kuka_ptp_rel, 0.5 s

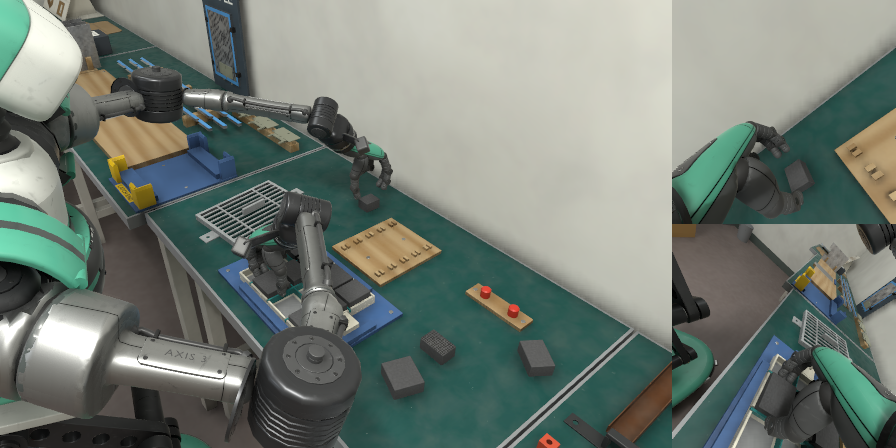R joints 82 32 -86 107 96 -57 -38, 385 53 40, 1 1 -100, -26 97 1, 53, tips 15 11 124, 23 79 125, 6 79 125, -10 42 56, -22 42 51. L joints 87 43 -86 78 51 -60 58, 678 238 51, 2 0 -100, -98 -21 -2, 54, tips 15 -12 124, 24 -81 125, 6 -81 125, -10 -40 66, -21 -39 60. Torso joints 213. Base. Camera 215 -658 670, 32 75 -58, 92 -40 -2

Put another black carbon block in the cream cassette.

R: PTP_REL {A1 1.95, A2 2.19, A3 1.80, A4 -0.09, A5 3.73, A6 -2.51, A7 -2.14}
R: GRIP(63.8)
R: SET_thumb({thumb_x -0.1, thumb_y -4.6, thumb_z 0.1})
R: SET_index({index_x 0.2, index_y 6.5, index_z 0.2})
R: SET_middle({middle_x 0.0, middle_y 7.6, middle_z 0.1})
R: SET_ring({ring_x 0.2, ring_y -0.6, ring_z 4.0})
R: SET_little({little_x -0.5, little_y -0.6, little_z 3.7})
L: PTP_REL {A1 -0.08, A2 -0.12, A3 -0.05, A4 -0.15, A5 -0.04, A6 0.06, A7 0.02}
L: GRIP(51.7)
L: SET_thumb({thumb_x 0.2, thumb_y -0.8, thumb_z 0.1})
L: SET_middle({middle_x 0.0, middle_y 1.2, middle_z 0.2})
L: SET_ring({ring_x 0.1, ring_y -0.6, ring_z 0.1})
L: SET_little({little_x -0.3, little_y -0.6, little_z -0.1})
